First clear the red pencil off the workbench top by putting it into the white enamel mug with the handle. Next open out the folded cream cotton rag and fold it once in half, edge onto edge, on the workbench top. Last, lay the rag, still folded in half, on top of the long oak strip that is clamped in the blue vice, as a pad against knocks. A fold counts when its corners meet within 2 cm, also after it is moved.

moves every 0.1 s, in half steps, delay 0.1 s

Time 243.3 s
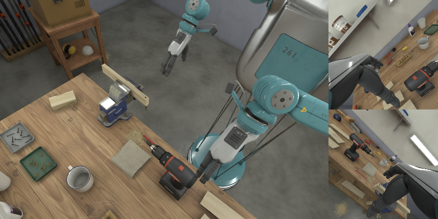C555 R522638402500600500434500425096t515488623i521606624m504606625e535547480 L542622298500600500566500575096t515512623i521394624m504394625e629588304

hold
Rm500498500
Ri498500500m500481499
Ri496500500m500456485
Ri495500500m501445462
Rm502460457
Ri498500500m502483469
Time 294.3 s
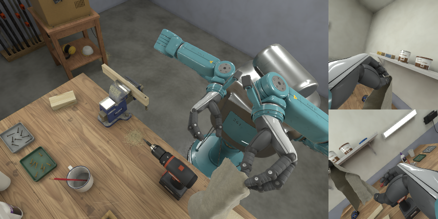C555 R544627320520526405402513483036t515521624i521572625m504572625e514627422 L546590277432538437449537578000t515459623i522446625m504445624e628612307

hold
hold
hold
hold
hold
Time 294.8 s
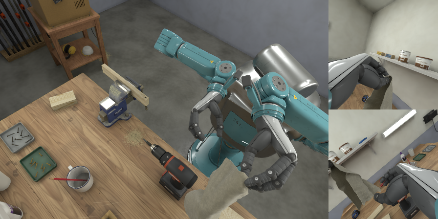C555 R544627320520526405402513483036t515521624i521572625m504572625e514627422 L546590277432538437449537578000t515459623i522446625m504445624e628612307

hold
hold
hold
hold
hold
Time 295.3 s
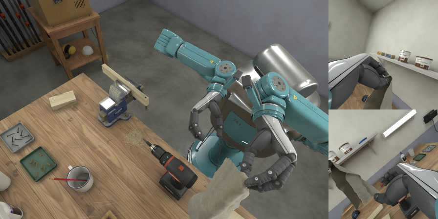C555 R544627320520526406402513483036t515521624i521572625m504572625e514627422 L546590277432538437449537578000t515459623i522446625m504445624e628612307

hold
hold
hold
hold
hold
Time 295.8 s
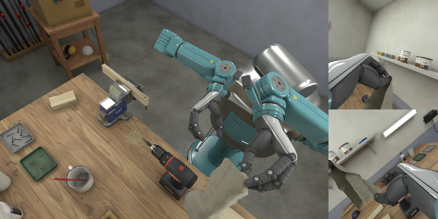C555 R544627320520526406402513483036t515521624i521572625m504572625e514627422 L546590277432538437449537578000t515459623i522446625m504445624e628612307

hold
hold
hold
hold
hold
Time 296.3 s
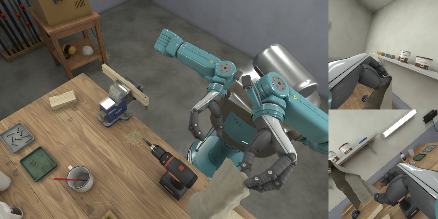C555 R544627320520526406402513483036t515521624i521572625m504572625e514627422 L546590277432538437449537578000t515459623i522446625m504445624e628612307

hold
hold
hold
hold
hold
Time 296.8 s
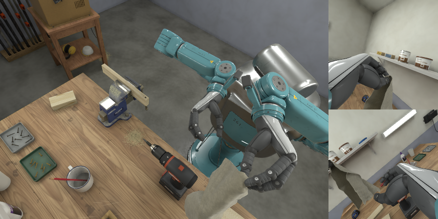C555 R544627320520526406402513483036t515521624i521572625m504572625e514627422 L546590277432538437449537578000t515459623i522446625m504445624e628612307

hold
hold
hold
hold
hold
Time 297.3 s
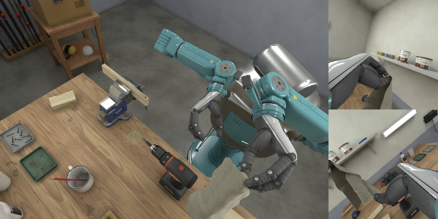C555 R544627320520526406402513483036t515521624i521572625m504572625e514627422 L546590277432538437449537578000t515459623i522446625m504445624e628612307

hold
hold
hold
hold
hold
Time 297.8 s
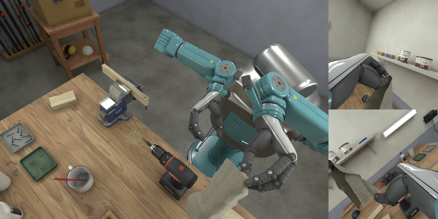C555 R544627320520526406402513483036t515521624i521572625m504572625e514627422 L546590277432538437449537578000t515459623i522446625m504445624e628612307

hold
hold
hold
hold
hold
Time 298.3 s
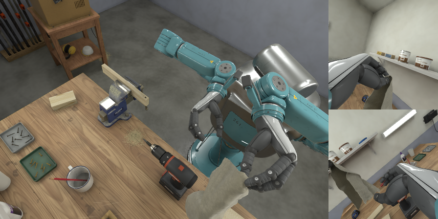C555 R544627320520526406402513483036t515521624i521572625m504572625e514627422 L546590277432538437449537578000t515459623i522446625m504445624e628612307

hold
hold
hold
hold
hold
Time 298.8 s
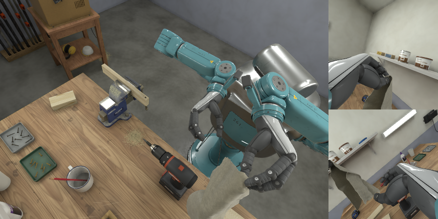C555 R544627320520526406402513483036t515521624i521572625m504572625e514627422 L546590277432538437449537578000t515459623i522446625m504445624e628612307

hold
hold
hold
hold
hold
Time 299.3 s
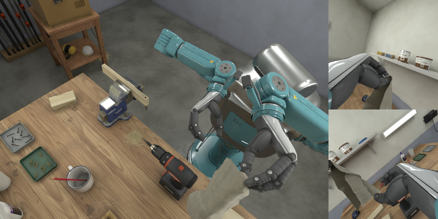C555 R544627320520526406402513483036t515521624i521572625m504572625e514627422 L546590277432538437449537578000t515459623i522446625m504445624e628612307

R506500498500502500500t500502500i500498500m500498500 L498500504500504497500
R512502493500504500500t500503500m500499500 L495500506498510494500
R517500492500506500500t500506499i500496499m500498500 L496500508498514491500
R517500492502506499500t500501500i500499500m500500501e506490472 L495500509499516488500
R515500493502504499500i500501500e505496471 L491498512497520487500
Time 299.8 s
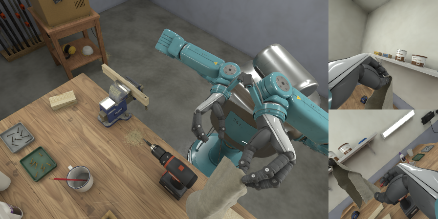C555 R546627318517526405402513486029t515525624i521569625m504571625e515625419 L545590279429541442457540581000t515459623i522446625m504445624e630612306

R515502491502504499500e504498469 L490498513496522485500
R515502491500506500500m500499499e507494469 L490500513495522484500
R517500492t500499500e508494471 L493500513495522484500
R515502493501504502500e503504465 L493500513496522485500
R514502492502504499500e498514458 L493500511497518487500
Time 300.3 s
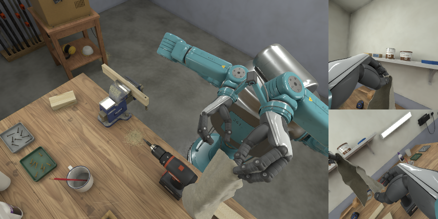C555 R550628316513527405401513490031t515524624i521570625m504570625e516624412 L543590283426549454479548585000t515459623i522446625m504445624e634612302

R515502491502506499500e500514454 L491500507499516488500
R514500492e504512456 L493498508499512493500
R510500497e502510473 L498498504499506496500
R504500499500502500500
hold
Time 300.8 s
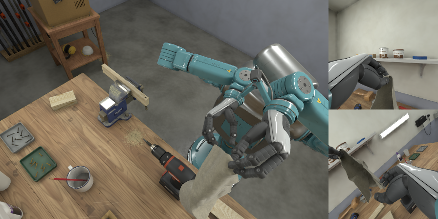C555 R553628315510528404401514493032t515523624i521570625m504570625e517627402 L541590285425554462492550586000t515459623i522446625m504445624e635612301

hold
hold
hold
hold
hold
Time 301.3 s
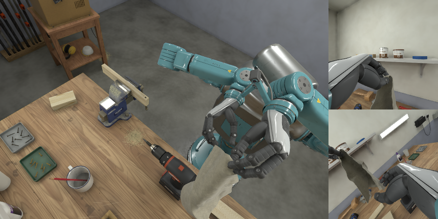C555 R553628315510528404401514494032t515523624i521570625m504570625e517627401 L541590285425554461492550586000t515459623i522446625m504445624e635612301

hold
hold
hold
hold
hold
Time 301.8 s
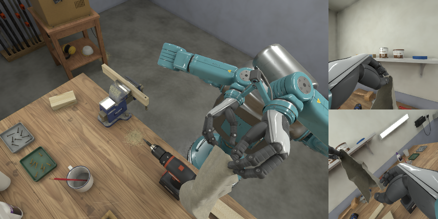C555 R553628315510528404401514494032t515523624i521570625m504570625e517627401 L541590285425554461492550586000t515459623i522446625m504445624e635612301

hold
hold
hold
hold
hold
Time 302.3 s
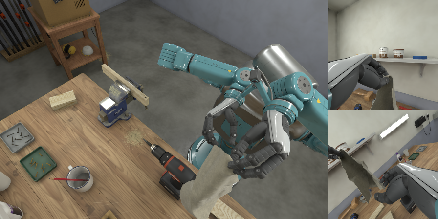C555 R553628315510528404401514494032t515523624i521570625m504570625e517627401 L541590285425554461492550586000t515459623i522446625m504445624e635612301

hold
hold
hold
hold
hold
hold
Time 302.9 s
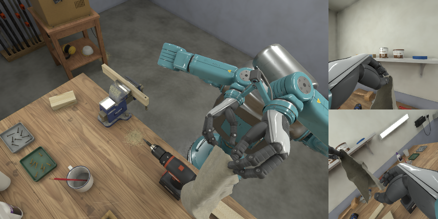C555 R553628315510528404401514494032t515523624i521570625m504570625e517627401 L541590285425554461492550586000t515459623i522446625m504445624e635612301

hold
R489508496
R479514489500498500500
R475516484
R478516482500496500500
R480514478500496500500
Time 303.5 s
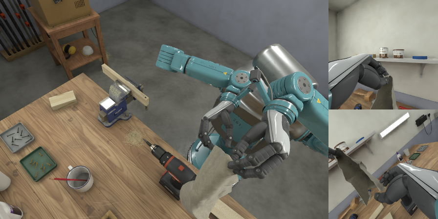C555 R550630313511528404401514493032t515523624i521570625m504570625e515630402 L541590285425554461492550586000t515459623i522446625m504445624e635612301

R480514480500496500500
R487508487
R496502495
hold
hold
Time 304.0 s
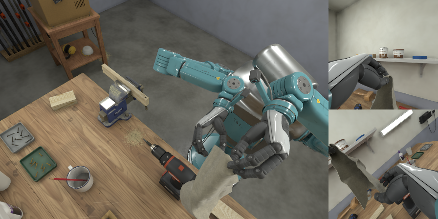C555 R546633309513528405401514490032t515523624i521570625m504570625e513633402 L541590285425554461492550586000t515459623i522446625m504445624e635612301

hold
hold
hold
Rt500503500i500497500m500497500
Rt500504500i500496500m500496500
Rt500504500i500496500m500496500
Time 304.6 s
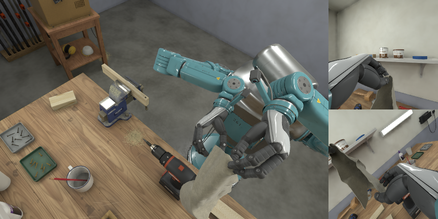C555 R546633309513528405401514490029t515525624i521569625m504568625e513633402 L541590285425554461492550586000t515459623i522446625m504445624e635612301

Rt500504500i500496500m500496500
Rt500503500i500496500m500496500
Rt500503500i500495500m500496500
Rt500503500i500495500m500496500
Rt500503500i500495500m500496500
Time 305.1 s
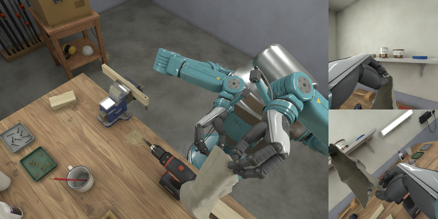C555 R546633309513528405401514490017t516530624i521562625m504562625e513633402 L541590285425554461492550586000t515459623i522446625m504445624e635612301

Rt500503500i500495500m500496500
Rt499504500i500495500m500496500
Ri500495500m500496500
Rt500504500i500495500m500496500
Rt500504500i500495500m500496500
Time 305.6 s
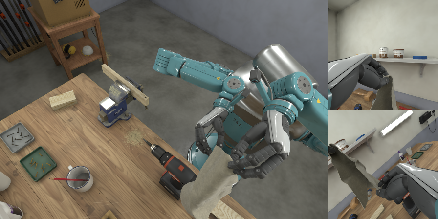C555 R546633309513528405401514490005t515535624i521555626m504556625e513633402 L541590285425554461492550586000t515459623i522446625m504445624e635612301

Rt500504500i500494499m500495500
Rt500504500i500494498m500495500
Rt500504500m500495500
Rt500506500i500496499m500495500
Rt500507500m500497500
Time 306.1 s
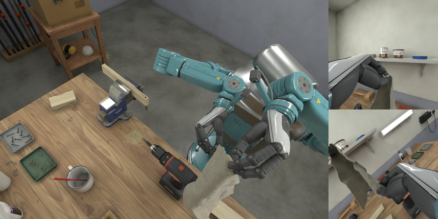C555 R546633309513528405401514490000t515538625i521550625m504549626e513633402 L541590285425554461492550586000t515459623i522446625m504445624e635612301

Rt501507498m500498499
Rt501514495i499491497m500495497
Rt502520492i498487495m501493496
Rm501493497
Rt502520493
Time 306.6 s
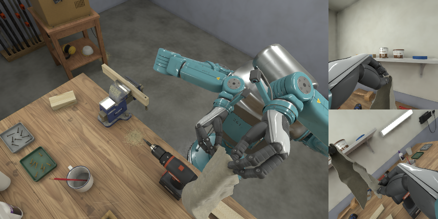C555 R546633309513528405401514490000t514539625i521550625m504548625e513633402 L541590285425554461492550586000t515459623i522446625m504445624e635612301

hold
hold
hold
hold
hold
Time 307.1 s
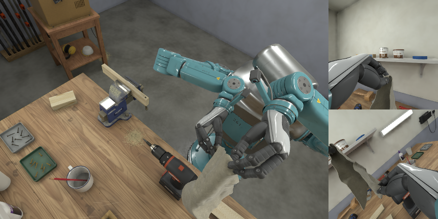C555 R546633309513528405401514490000t514539625i520550625m504547626e513633402 L541590285425554461492550586000t515459623i522446625m504445624e635612301

hold
hold
hold
hold
hold
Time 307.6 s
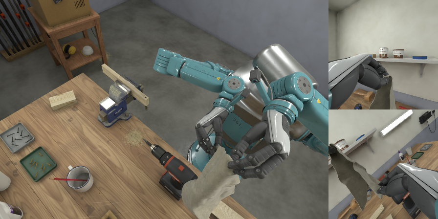C555 R546633309513528405401514490000t514539625i520550625m504547626e513633402 L541590285425554461492550586000t515459623i522446625m504445624e635612301

hold
hold
hold
hold
hold
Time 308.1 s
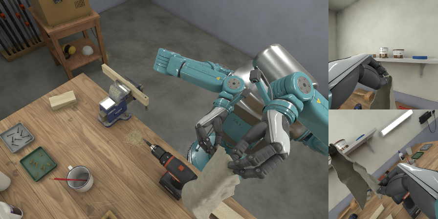C555 R546633309513528405401514490000t514539625i520550625m504547626e513633402 L541590285425554461492550586000t515459623i522446625m504445624e635612301

R498496517504496502500 L505504504502502499500
R494492535511490504500 L511508507505502496500
R488484553515486506500e489496564 L517512512506502495500e516494495
R482480562519484508500 L521518517508504494500
R476478570525482509500 L530526522509506493500
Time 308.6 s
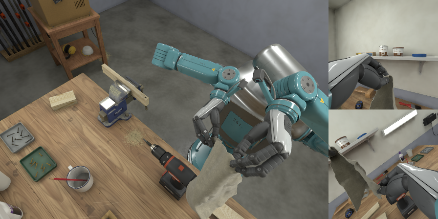C555 R545631317519536408402512484000t514539625i520550625m504547626e511633409 L544593287426557464494547588000t515459623i522446625m504445624e637611300

R468478573529480511500 L535530529509508493500
R463476569531480511500 L535534536509510493500
R462476565533482510500 L533536543508512491500
R461480558535486509500 L526538546507514492500
R462486552536488510500 L517540548507516492500e514504489
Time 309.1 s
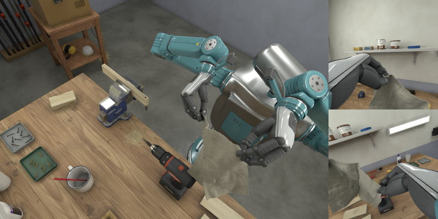C555 R536626336529560425405509471000t514539625i520550625m504547626e510635427 L552601296427564476505541591000t515459623i522446625m504445624e643612295

R462494549537492509500 L511542550505518494500e514504489
R466498547537494509500 L509546551502520493500
R466506544536496510500 L505552552501524494500
R466514541537498512500e508484501 L499558551501526494500
R467520539539500511500e513478510 L496562551501530494500
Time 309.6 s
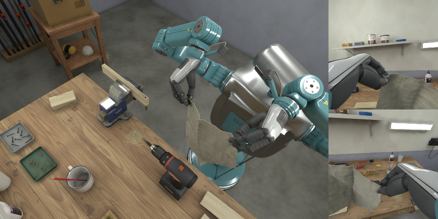C555 R527626349527583451406512468000t514539625i520550625m504547626e511632429 L555614310427568490524538589000t515459623i522446625m504445624e646615291

R468526537539502511500e512480509 L495566552499532496500
R467534536537504512500e508488507 L491568550498536497500
R467540533534506511500e507490509 L484570545498536497500
R468544530534508511500e505494506 L481570540496538498500
R472546529531508511500e505494506 L481566538494538499500
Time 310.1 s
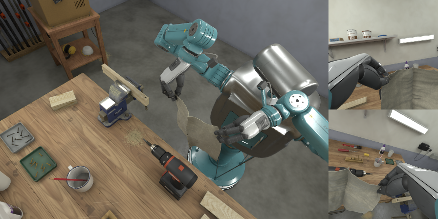C555 R518635360517596480404512475000t514539625i520550625m504547626e514628432 L552632324430571511551538577000t515459623i522446625m504446624e645623284

R476546524529510511500e506492508 L479560529496534501500
R478542520523510510500e507490509 L480552523497530500500
R481534515517508509500e506492505 L483540518497524500500
R486526511512508506500e505494504 L489528511497518500500
R494514505507504502500 L494516505498510501500
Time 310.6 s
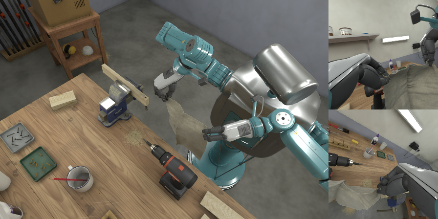C555 R512646366508600501401508485000t514539625i520550625m504547626e515627434 L547645331435571527569541559000t515459623i522446625m504446624e642635278

R498504501
L500500500
hold
hold
hold
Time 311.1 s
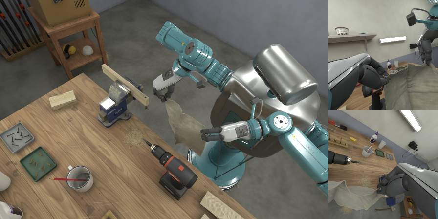C555 R511647367507600502401508486000t514539625i520550625m504547626e515626434 L547647332436571528571542557000t515459623i522446625m504446624e642637277

hold
hold
hold
hold
hold
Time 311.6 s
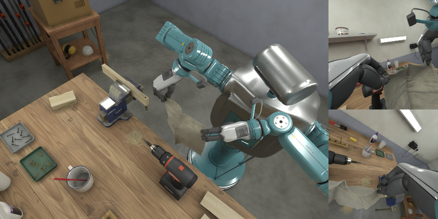C555 R511647367508600502401508486000t514539625i520550625m504547626e515626434 L547646332436571528571542557000t515459623i522446625m504446624e642637277

hold
hold
hold
hold
hold
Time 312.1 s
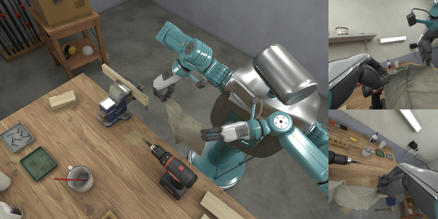C555 R511647367508600502401508486000t514539625i520550625m504547626e515626434 L547646332436571528571542557000t515459623i522446625m504446624e642637277

hold
hold
hold
hold
R503514510496500498500 L506514511
R504528522491500495500 L513530523
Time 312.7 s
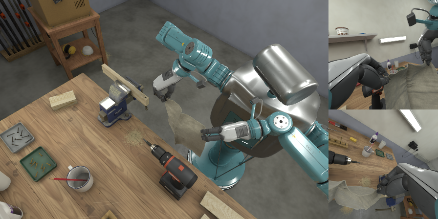C555 R511647367508600502401508486000t514539625i520550625m504547626e515626434 L547646332436571528571542557000t515459623i522446625m504446624e642637277

R503546533487498493500 L517550535498502501500
R503560536487496493500 L514564537500502503500
R496574531492490496500 L507580532501504504500e473540498
R489584521496486498500 L498588524502504506500e472550496
R485588517502480499500 L493590518505504506500
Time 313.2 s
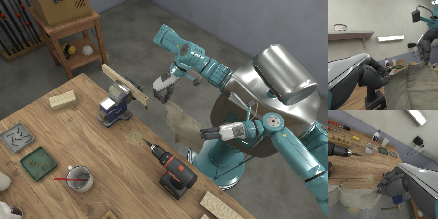C555 R512660374512599493402511482000t514539625i520550625m504547626e513639446 L550660339435570529571543556000t515459623i522446625m504446624e637643277

R485588517504474499500 L489590516506504508500
R485586514506470501500 L490588513507504509500e479584499
R487580510507470499500 L490584513506506511500e489580499
R491566507507476499500 L492566509505506509500e496568501
R492548506506482501500 L495548506505504506500e498552501
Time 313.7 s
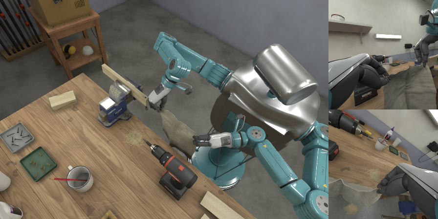C555 R508683378514599500409512460000t514539625i520550625m504547626e513654457 L547683344431563535570546555000t515459623i522446625m504446624e632663276

R495524504 L497526502
R498508501501496502500
hold
hold
hold
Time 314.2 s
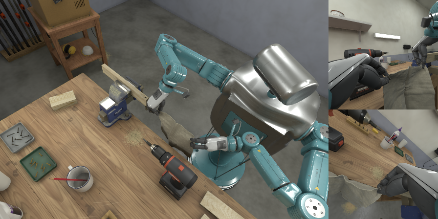C555 R507689379513599504413513453000t514539625i520550625m504547626e514658459 L547690345430560538569547555000t515459623i522446625m504446624e631670276

hold
hold
L499498498
hold
hold
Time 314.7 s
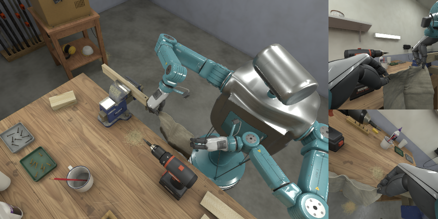C555 R507689379513599504413513453000t514539625i520550625m504547626e514658459 L547689345430560538569547555000t515459623i522446625m504446624e631669276

hold
hold
hold
hold
hold
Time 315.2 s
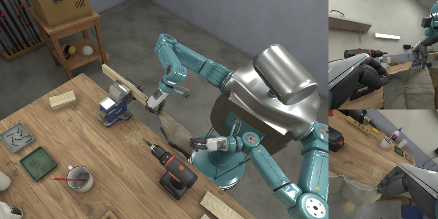C555 R507689379513599504413513453000t514539625i520550625m504547626e514658459 L547689344430560538569547555000t515459623i522446625m504446624e631669276

hold
hold
hold
hold
hold
